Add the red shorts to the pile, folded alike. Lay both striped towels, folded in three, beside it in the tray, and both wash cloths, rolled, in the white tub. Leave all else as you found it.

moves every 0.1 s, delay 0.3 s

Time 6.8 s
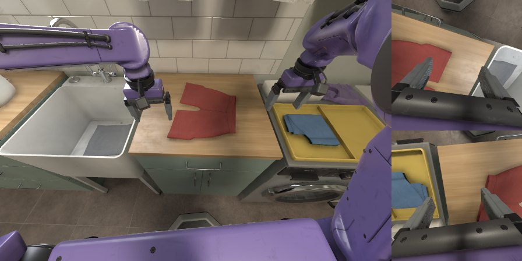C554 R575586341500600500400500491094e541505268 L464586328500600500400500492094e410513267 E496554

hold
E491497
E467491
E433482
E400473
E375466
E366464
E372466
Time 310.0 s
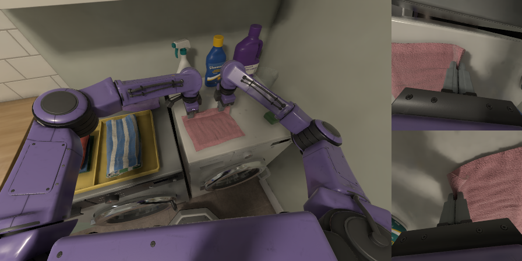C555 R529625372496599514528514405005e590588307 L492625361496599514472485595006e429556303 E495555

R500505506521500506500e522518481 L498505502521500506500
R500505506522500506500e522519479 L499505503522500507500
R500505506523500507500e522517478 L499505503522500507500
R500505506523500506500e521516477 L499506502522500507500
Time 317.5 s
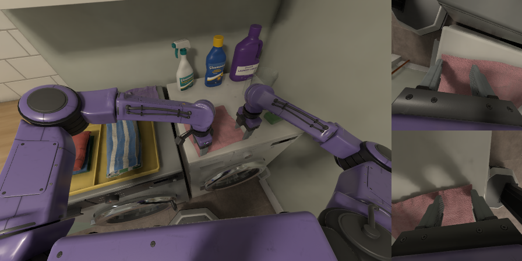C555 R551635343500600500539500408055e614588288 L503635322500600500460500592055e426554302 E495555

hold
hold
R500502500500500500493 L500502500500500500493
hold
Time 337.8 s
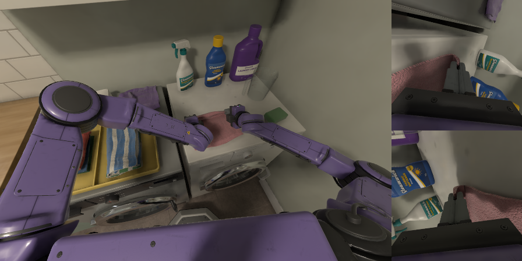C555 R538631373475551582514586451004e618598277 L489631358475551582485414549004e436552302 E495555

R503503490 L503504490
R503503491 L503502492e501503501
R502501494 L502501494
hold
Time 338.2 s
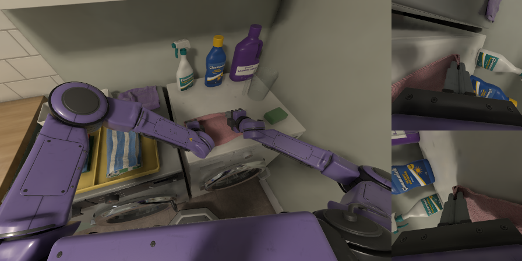C555 R539632370475550583514587452004e620598274 L490632355475550583486413548004e438552302 E495555

hold
hold
R500499499 L500499499
R501498497 L501498497
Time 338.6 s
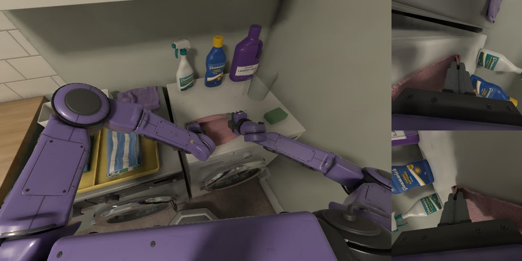C555 R540633368475550583514587452004e620597273 L491633353475550583486413548004e438553303 E495555

R501498495 L501497495
R502498494 L502497494
R502498493 L502498493
R502499493 L502499493
R502501493 L502501493
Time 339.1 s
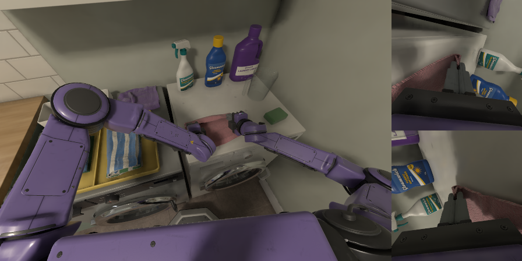C555 R540632367475550583514587452004e621596272 L491632352475550583485414548004e439552302 E495555

R502502493 L502502493
R502503494 L501503494
R501502495 L501503495
R501502497
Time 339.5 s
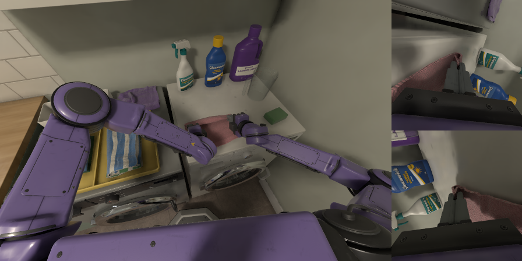C555 R541632365475550583514587452004e622595271 L492632350475550583485413548004e440552302 E495555

hold
hold
hold
R500498500 L500498500
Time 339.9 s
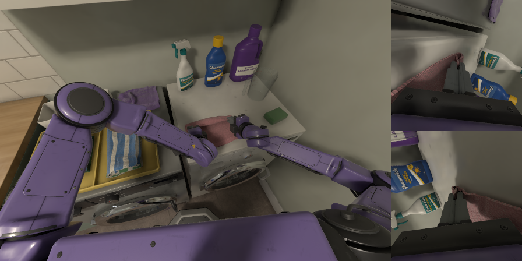C555 R541633364475550583514587452004e623595270 L492633349475550583486413548004e441552302 E495555

R499496501500500500513 L500496501500500500513
R499495501 L500495501
R499496501 L499496501
R500497500
R501498500 L499499499
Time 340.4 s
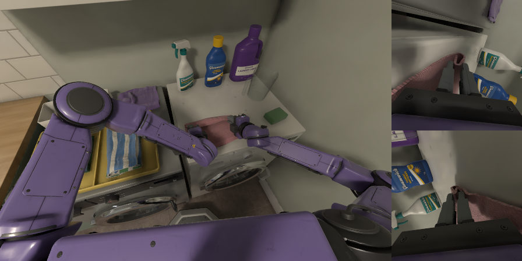C555 R541632364475550583514587452017e623594270 L492632349475550583486413548017e440552302 E495555

R506499499 L495499495
R512499498 L491499491
R518499497 L486499488e489496499
R520498497 L484499487
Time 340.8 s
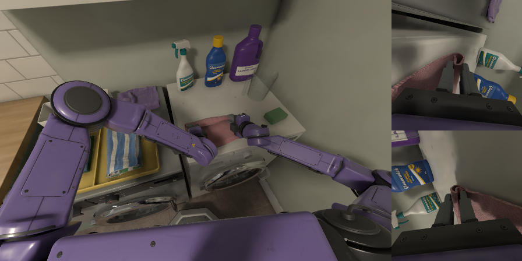C555 R541632364475550583514587452017e623594270 L492631349475550583486413548017e440551302 E495555

R521498498 L483498487
R520499498 L484498488
R514499499 L489499491
hold
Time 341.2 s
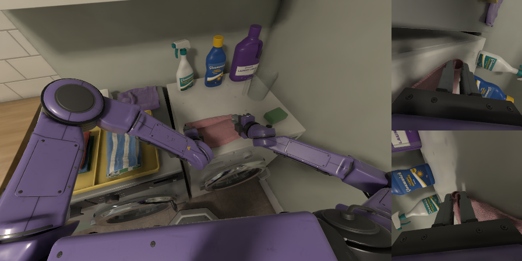C555 R548631363475550583514587452017e626588267 L487631345475550583486413548017e436549302 E495555

hold
hold
hold
hold
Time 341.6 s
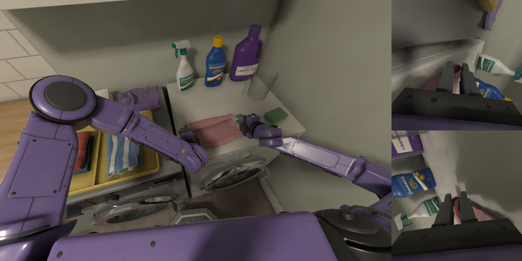C555 R551631363475550583514587452017e628585265 L484631342475550583486413548017e435548301 E495555

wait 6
R500496501496501499500 L500496502496500499500
R498492501492501498500 L502492503492500498500
R495487503486500496500 L503487506487500496500
R492485503482500494503 L505485508482500495503e472495495
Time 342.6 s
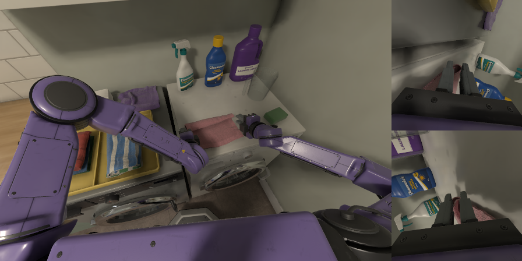C555 R551631363475551583514586451017e628585265 L484631342475551582485414549017e434548301 E495555

R490487503479499494500 L507486510480500494500
R487490503478499494503 L509490512478500493500
R484495504478499494500 L511495513478500493500
R481498505478499494500 L512498515478501493500
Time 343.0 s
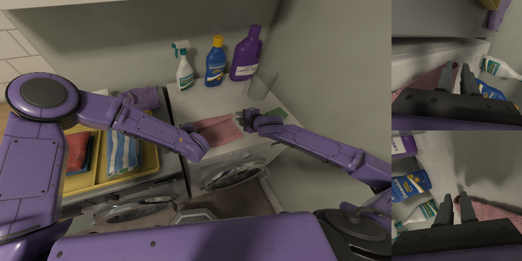C555 R549626364480568570519573435021e625586271 L486626345478568570481427565020e427545300 E495555

R478501505478500493500 L513500517478501493500e495515504
R476501506477500493500 L514501519478501493503e501518506
R474501506477500493500 L515501519478500493500e507520507
R475501507478500493503 L515501519479500493500e512519507
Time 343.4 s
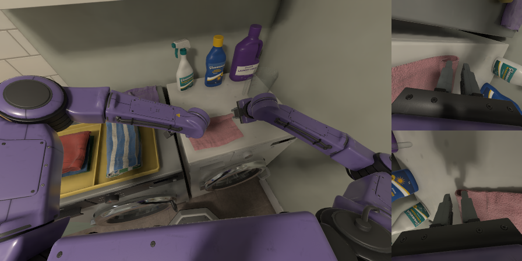C555 R544625366484583553523556420021e617589284 L489625350484583553476444580020e423548300 E495555

R477501506478500493500 L515501517479500493500e516520507
R480501506479500494500 L513502515479500493500
R483504505479499494500 L510506512479500493500
R487509504481499494500 L508509511480500494500
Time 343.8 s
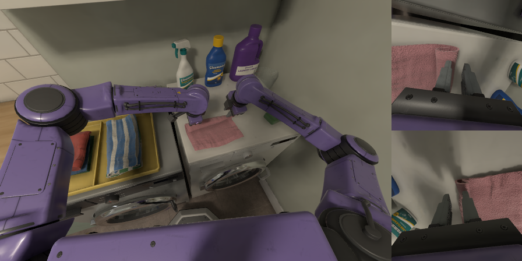C555 R536626368491595530527532409024e604589298 L494625356490595531473468591023e426554302 E495555

R491513503483500495500 L506514507483500494500
R494515501486500496500 L504516504487500495500
R498515498 L503516499492500497500
R500513496496500498500 L502513497
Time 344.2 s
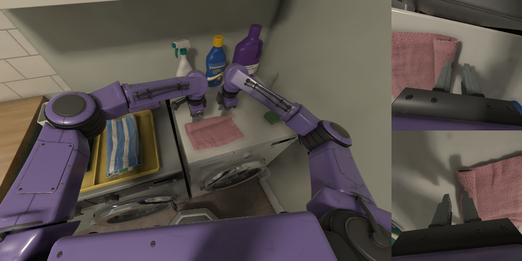C555 R531629370498600505529506404024e591586307 L497628360498600505471494596023e433561304 E495555

R502509494e501507498 L502508494
R502505493 L502504494
R502502493 L502501493
R502500493 L502500492
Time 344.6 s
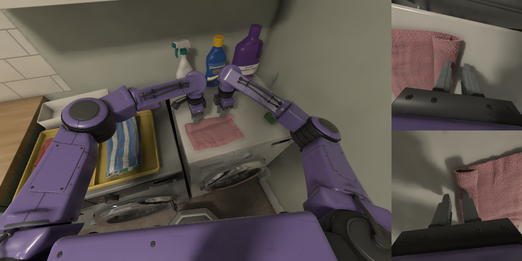C555 R530632369500600500529500404024e588586308 L498632359500600500471500596023e436565304 E495555

R502500491 L502500491e495500500
R503500490 L502500490e494502500
R503500489 L503500489e497501501
R504500489 L503500489
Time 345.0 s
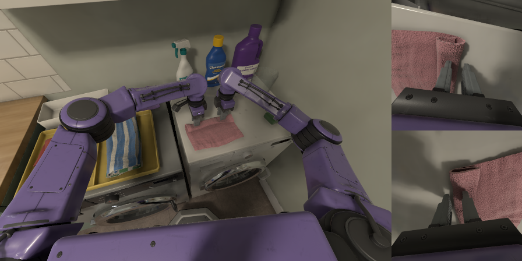C555 R531633366500600500529500404024e590587307 L499633357500600501471500596023e434564304 E495555

R503500488 L504500488
R504500487500500500497 L504500487
R504499486 L504500486
R504499486 L504500486
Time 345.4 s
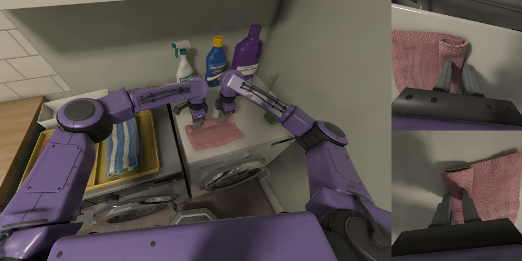C555 R532633362500600500529500404024e593587305 L500633353500600501471500596023e433564304 E495555

R504500487 L503500487
R503500489 L503499489
Re504502497
R501500496499500500503
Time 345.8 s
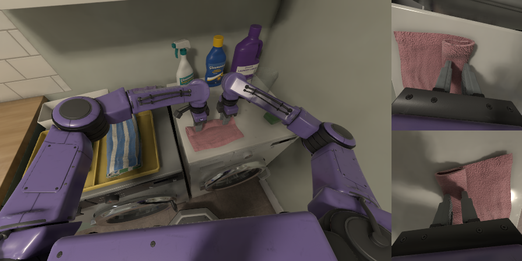C555 R534633358500600500529500404021e597587304 L501633349500600501471499596023e431563304 E495555

hold
hold
hold
hold
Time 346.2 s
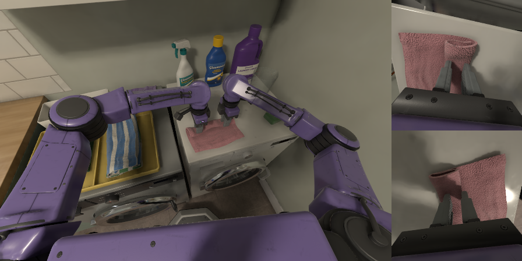C555 R534633356500600500529499404024e598587303 L502633347500600500471500596023e431562304 E495555

hold
R500500498 L501500497
R501500496 L501500495
R502499492 L502500492
R503499489 L503500489
R504499487 L504500487
R504500487 L504499487e498500500
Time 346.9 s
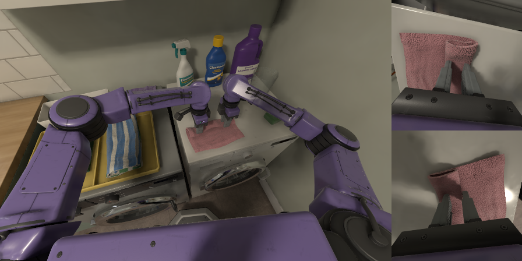C555 R534633356500600499529499404024e599587302 L502633346500600500471500596023e431562304 E495555

R504500487 L504499487
R503500487 L504499487
R504499487500500500500 L503500487
R504499487e508502493 L503500488
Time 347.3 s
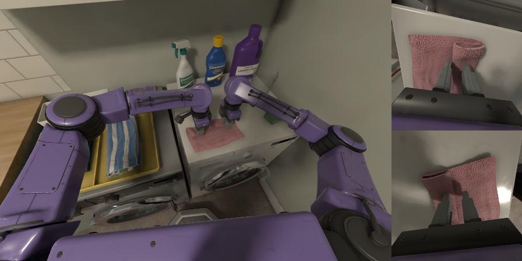C555 R536633352500600500529500404024e602586300 L503633342500600501471499596023e430561304 E495555

R503499489 L503500489
R503500491 L502499491
hold
hold
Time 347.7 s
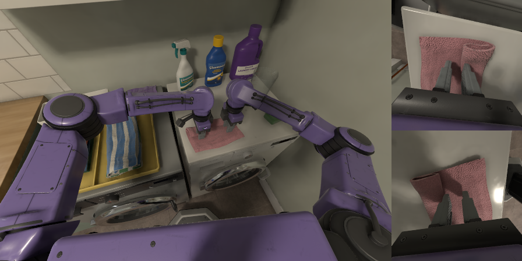C555 R537633347500600500529500404024e605586298 L504633338500600501471499596023e430560303 E495555

L500500499
hold
hold
hold
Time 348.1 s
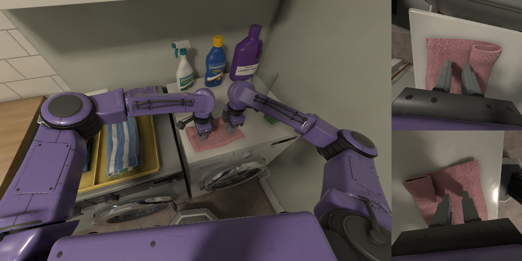C555 R537633346500600500529500404024e605587297 L505633336500600500471500596023e429559303 E495555

hold
R499496502500499500504 L500496500500500500505
R499492505500498500513 L499492500500499500514
R500488511 L496488501499498500500
R500487517500497500514 L492488503499497500515
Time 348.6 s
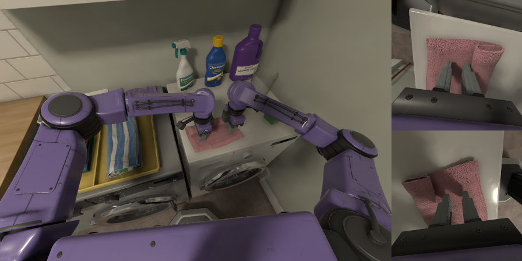C555 R537633346500600500529500404028e605586298 L505633336500600500471500596028e429559303 E495555

R503489527499498500500 L485490510498497499500e488499498
R505493534497498499515 L478493518497498499514e487504499
R506496537496499499500 L473496524496499499500e486507499
R505499534496500499500 L474499525496500499500e488509499
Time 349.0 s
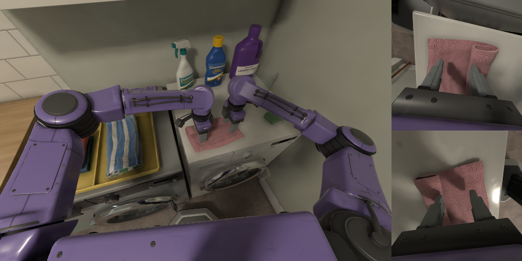C555 R537629351500600499532499405051e603585300 L503629337500600499469501595052e428557303 E495555

R503507525498500499500 L481507519e493510500
R501515515 L490515512
R500520507 L496520506
R500520503 L499520503
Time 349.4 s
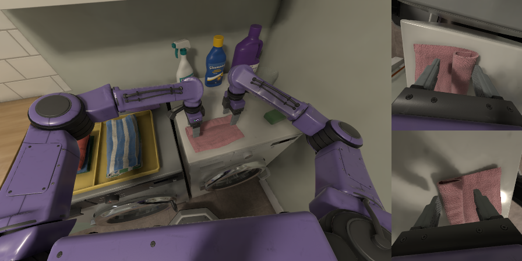C555 R539629363501600494532494405066e596584304 L494629345502600495468505595066e424560302 E495555

R500516501e498511498 L500516501
R500511499 L500511500
R500506499 L500506500
hold
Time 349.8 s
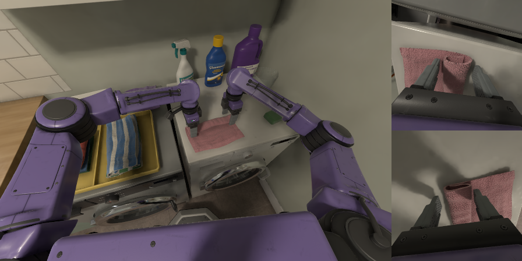C555 R539635364502600495532494406066e594587305 L493635346502600495468505595066e424563303 E495555

hold
hold
R500500500500500500492 L500500500500500500492
L500499500
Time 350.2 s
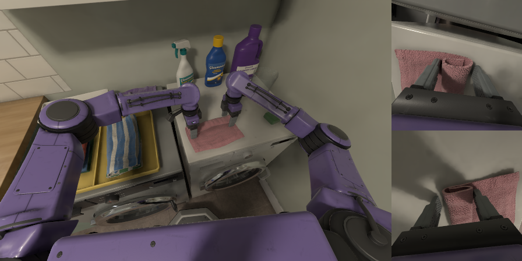C555 R539636364502600495532495405066e594588304 L493636346502600495468505595066e424564303 E495555

R500499500
hold
R500499500500500500493 L500500500500500500493
hold
R500500501500500500493 L500500500500500500490
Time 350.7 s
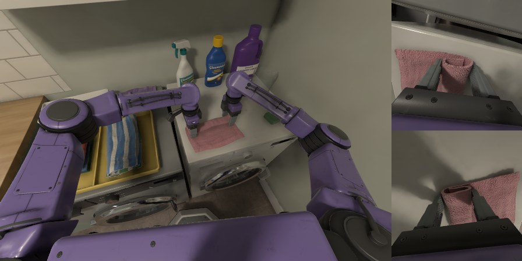C555 R539636364502600495532495405058e594588304 L493636346502600495468505595058e424564303 E495555

R499500502 L499500501500500500490
R498500503500500500490 L499499503500500500495
R498500504500500500490 L498500504
R498500505500500500494 L498500505500500500492
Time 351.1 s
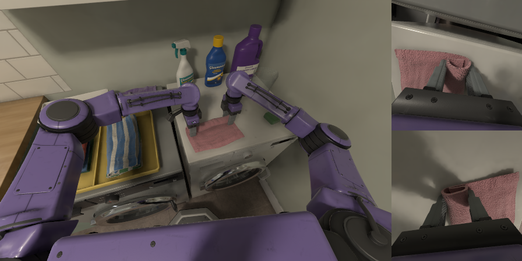C555 R539636364502600495532495405044e594588305 L494636346502600495468505595041e424564303 E495555

R498500505 L498500505
R498500505500500500494 L498500505500500500494
R498500505 L498500505
R499500504 L498500504
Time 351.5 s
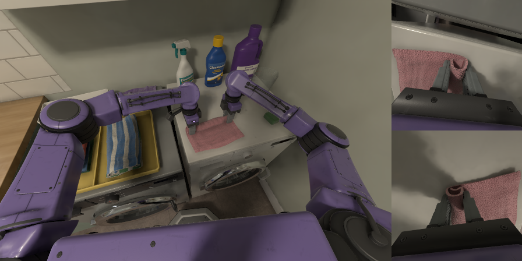C555 R539636366502600495532494405028e593588305 L493636348502600495468505595029e425564303 E495555

R499500503 L499500503
hold
hold
hold
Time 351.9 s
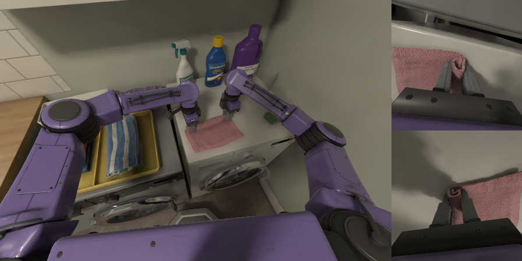C555 R538636367502600495532494405022e591588306 L492636349502600495468505595023e425564303 E495555

R499499502501500500493 L499500502501500500492
R499499503503500501490 L499500503503500501490
R498499504508500503500 L498499504508500502500e495498499
R499498504513500504497 L498498504513500504495
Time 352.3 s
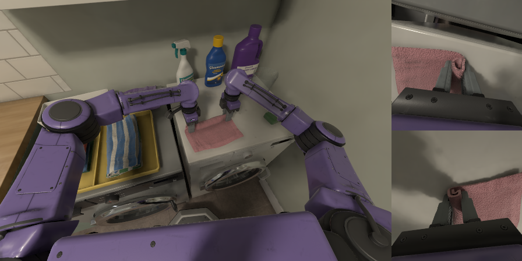C555 R538636367502600495532495405017e591588306 L492636350502600495468505595023e425564303 E495555

R500498504517500506500 L499497504518500506500
R500496503520500507500e526513479 L499496503520500507500
R500497501521500507500 L500497501521500507500
R500497501521500507500 L500497500520500507500
